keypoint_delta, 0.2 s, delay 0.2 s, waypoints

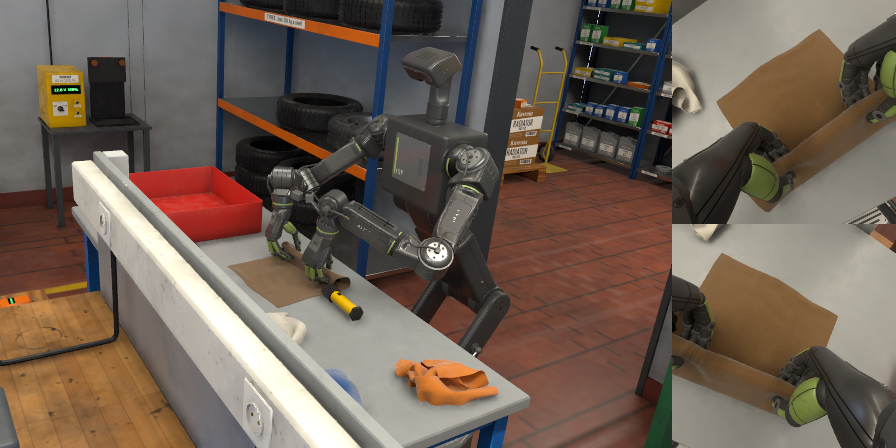R -64 785 1806, 56 82 15, -70 56 -44, 19, tips 15 32 123, 21 64 125, 4 68 124, -12 71 122, -28 64 110. L 29 782 1689, 38 81 45, 70 -57 43, 19, tips 15 -32 123, 21 -66 125, 4 -67 124, -12 -71 121, -28 -65 110. Base. Camera 1670, 3 36 93, 100 -8 0

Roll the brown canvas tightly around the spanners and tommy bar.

R490505494516481509514492508t500498501i500500501m500499501r500500500l500499500 L488506494517481509515492508t500503501i500501500m500499500r500500500l500500500 B500500500
